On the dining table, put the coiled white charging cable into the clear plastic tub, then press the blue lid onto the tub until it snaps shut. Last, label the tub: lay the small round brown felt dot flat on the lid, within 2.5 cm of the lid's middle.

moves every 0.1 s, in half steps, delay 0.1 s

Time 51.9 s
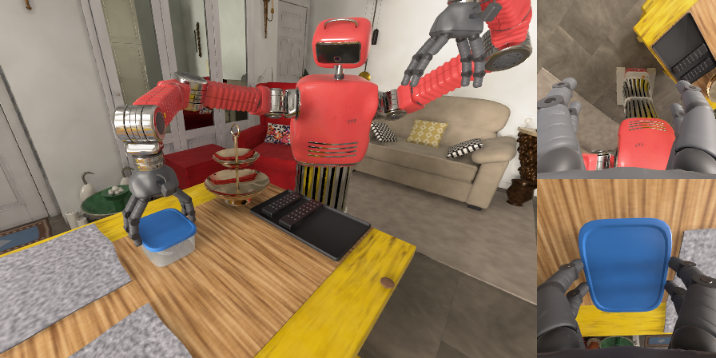C525 R439585367501600499429500430109t519436647i518562647m482562647r482437646e438519450 L602507404500600499400500497126t518574647i518426647m482426647r482574647e664485442

R500526502
Rt500529502i500453498r500549498
hold
R500524502
hold
R500520502
R500510502
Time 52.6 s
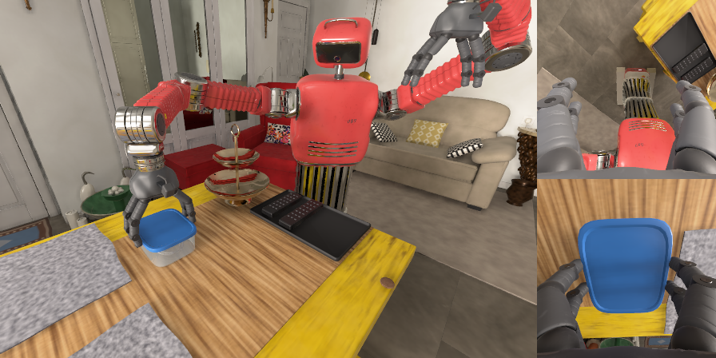C525 R439586367501600499429500430109t519437647i518562647m482562647r482437646e438519450 L602507404500600499400500497126t518574647i518426647m482426647r482574647e664485442

R500498502
R500488502
R500480502
R501480502
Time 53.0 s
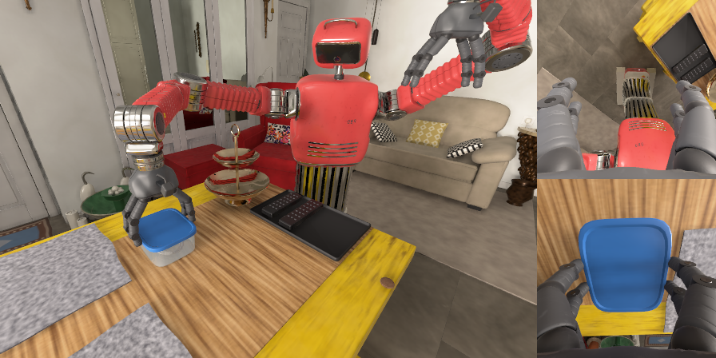C525 R439585367501600500429501430109t519436648i518562647m482562647r482437646e438519450 L601507404500600500400500497126t518574647i518426647m482426647r482574647e664485442

hold
hold
hold
hold
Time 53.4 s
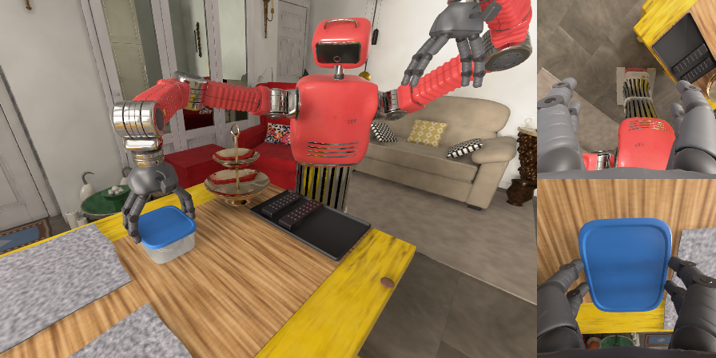C525 R439583367501600499429501430109t519436648i518562647m482562647r482437646e438518450 L602507404500600499400500497126t518574647i518426647m482426647r482574647e664485442

hold
R500506502
R500514502
hold
hold
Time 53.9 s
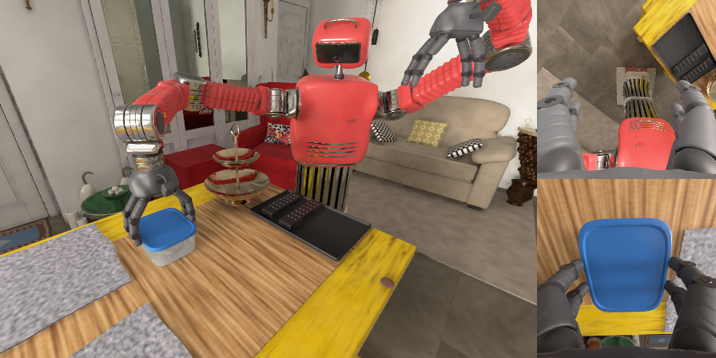C525 R439585368501600499429501430109t519436648i518562647m482562647r482437646e438519450 L601507404500600499400500497126t518574647i518426647m482426647r482574647e664485442

hold
Rt500525502i500458499m500458499r500543499
Rt500521503i500465501m500465501r500537501
Rt500509503i500481504m500481504r500519504
Rt500499502i500500503m500500503r500501503
Rt500493500i500506501m500506501r500495502
Rt500493499i500508499m500508499r500494500
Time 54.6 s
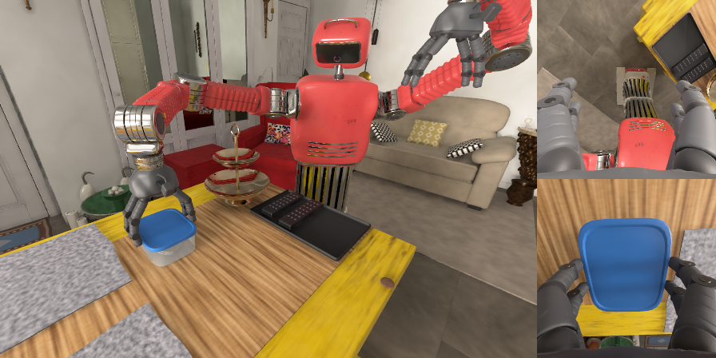C525 R439585367501600499429500430112t519435648i518563648m482563648r482435647e438519450 L602507404500600499400500497126t518574647i518426647m482426647r482574647e664485442

Rt500493498i500509498m500509498r500492498
Rt500495498
Rt500498499r500496499
R500494502
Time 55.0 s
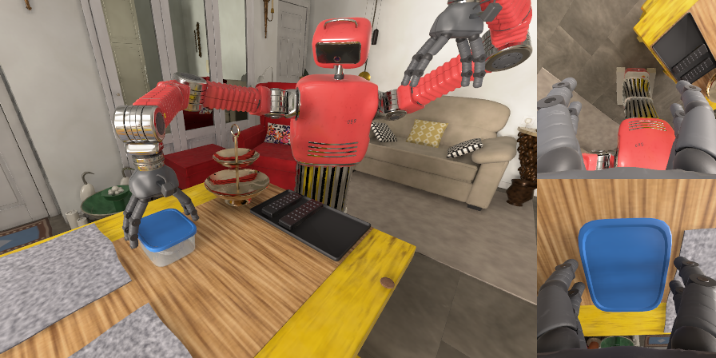C525 R439585367501600499429501430126t519427647i518572647m482572647r482428647e438519450 L602507404500600499400500497126t518574647i518426647m482426647r482574647e664485442

R502476500e504486499
R506456499t500503500i500499500m500498500r500502500
R531450497t500506500i500495500m500495500r500506500
R561458492500498500500t500509500i500492500m500492500r500509500
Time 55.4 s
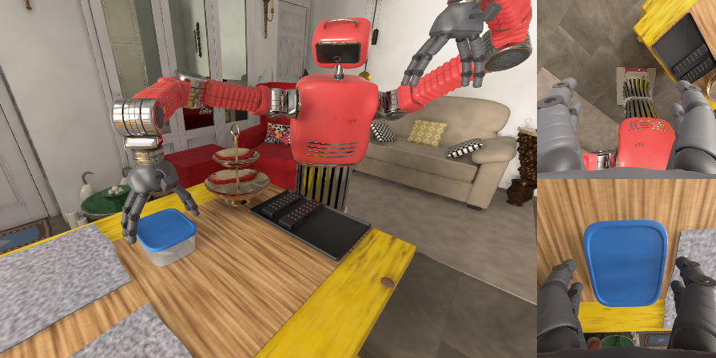C525 R440581367501600499429500429126t519427647i518573647m482573647r482426647e439517450 L602507404500600499400500497126t518574647i518426647m482426647r482574647e664485442

R588476486t500510500i500490500m500490500r500510500
R601494483t500510500i500489500m500489500r500511500
R605504483t500507500i500489500m500489500r500511500e536484467
R605504483t500505500i500489500m500489500r500511500e538486468
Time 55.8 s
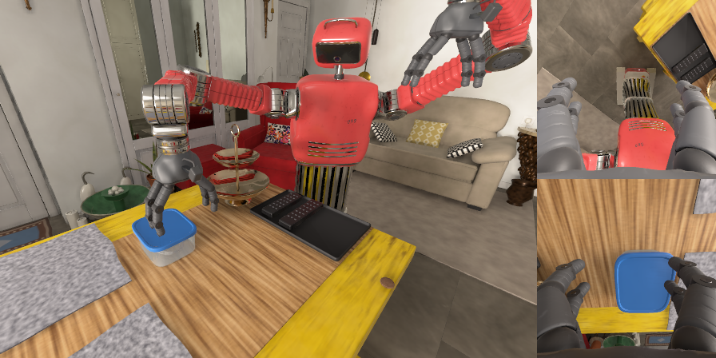C525 R457576364501600499430500429107t519439647i518562647m482562647r482438647e443514446 L602507404500600499400500497126t518574647i518426647m482426647r482574647e664485442

R605504483t500505500i500489500m500489500r500511500e542494463
R606506484500498500500t500506500i500489500m500489500r500511500e546496463
R605506483t500507500i500489497m500489496r500511496e553494459
R605506483t500508500i500489492m500489492r500511491
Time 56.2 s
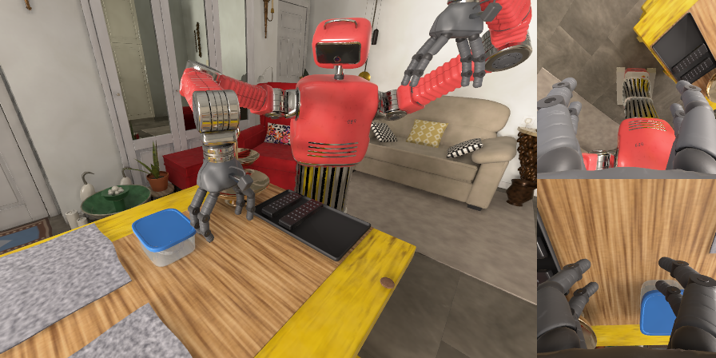C525 R480578360501600499430500429087t519446647i518549647m482549647r482451647e452511437 L602507404500600499400500497126t518574647i518426647m482426647r482574647e664486442

R606508484t500508500i500489488m500489488r500511487
R605510483t500508496i500490486m500490487r500511487
R605510482t500509492i500490490m500490490r500510491
R605510483500498500500t500509489i500497495m500497495r500504496
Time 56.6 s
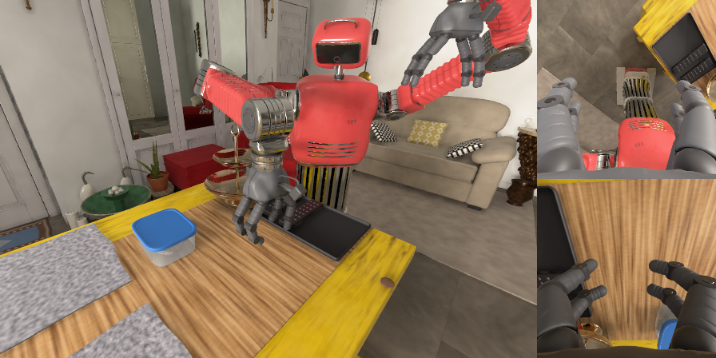C525 R503580356501600500430500428062t519456646i518534636m482534636r482466635e465511429 L601507404500600499400500497126t518574647i518426647m482426647r482574647e664485442

R605512483t500509488i500497499m500497499r500503499e580508467
R603512483t500509491i500498500m500498500e583506472
R603512483t500507498i500496499m500496499r500504499
R603514483t500504504i500488496m500488496r500512496
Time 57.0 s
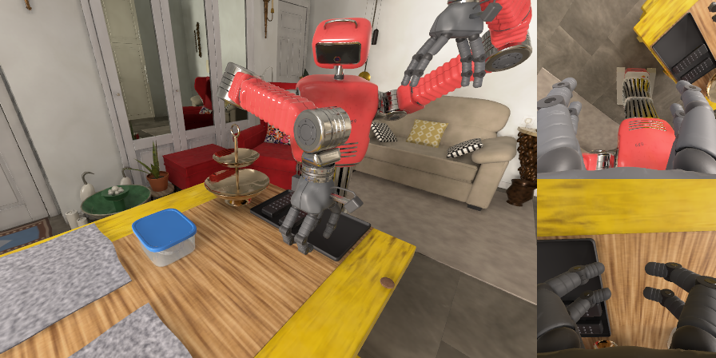C525 R526583351501600500431501428045t519468633i518529631m482529631r482472631e483513421 L602507404500600499400500497126t518574647i518426647m482426647r482574647e664485442

R605514483t500496502i500499500m500499500r500501500
R600516485498498500500t500499497m500502501r500498501
R594526485t500501495r500494502
R583536487t500504497
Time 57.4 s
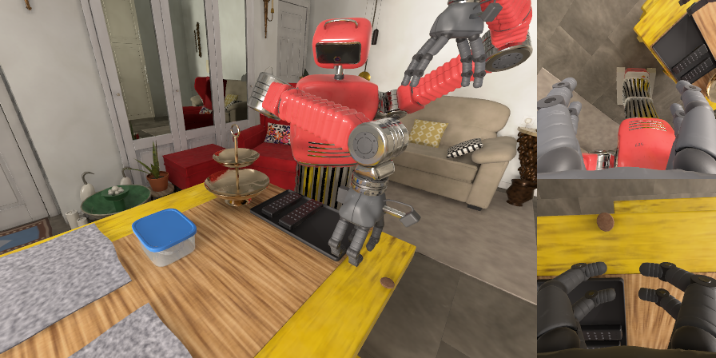C525 R548587347501600500431501428040t519468634i518525630m482524630r482476630e504519416 L602507404500600499400500497126t518574647i518426647m482426647r482574647e664485442

R553538492
R525536498t500504499i500498499m500498499r500502499
R506520499t500501500i500501500m500501500r500499500
hold
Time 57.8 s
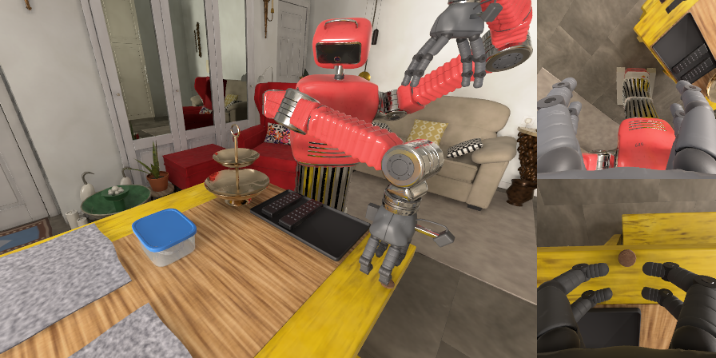C525 R561596345501600500431501427038t519473631i518527631m482527630r482473630e519528416 L602507404500600499400500497126t518574647i518426647m482426647r482574647e664485442

Rm500501500
hold
hold
hold
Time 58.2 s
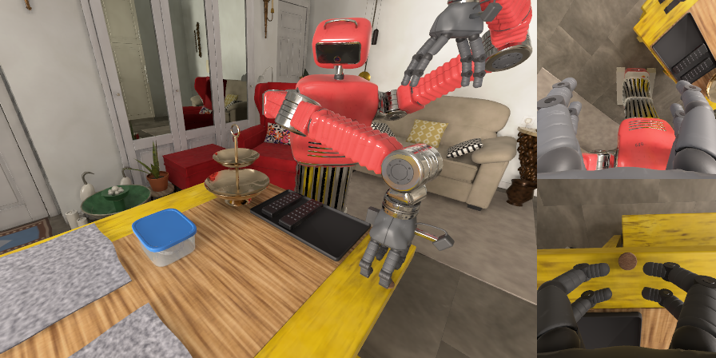C525 R561597345501600500431500427038t519473631i518527630m482527630r482472630e520529416 L601507404500600499400500497126t518574647i518426647m482426647r482574647e664485442

R498510501501500502500
R498524500
R500528500
R500522502
